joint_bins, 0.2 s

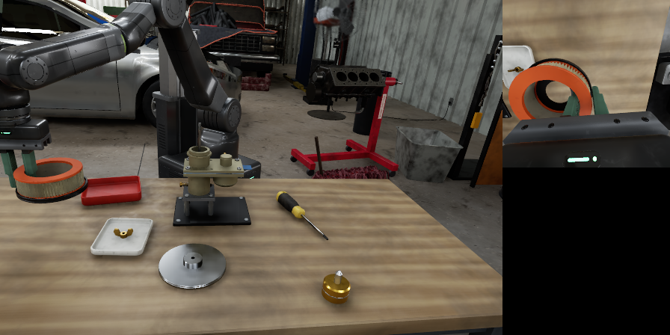R joints 77 49 52 0 79 -34, 134 -637 120, 0 1 -100, -68 -73 0, 21. Torso joints 385. Base. Camera 863 -846 439, -56 73 -39, 77 63 7

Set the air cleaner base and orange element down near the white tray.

131 142 130 128 111 125 1 128 128 128 128
